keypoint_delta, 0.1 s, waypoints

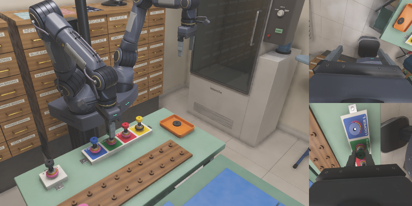R -161 549 720, 0 100 0, -58 0 81, 27. L 160 364 1141, 0 100 0, -54 0 -84, 110. Base. Camera 624, 1 50 86, 100 -1 0

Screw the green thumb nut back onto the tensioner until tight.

R501499500477500519525501483 L500500500501500500501501500 B501500500
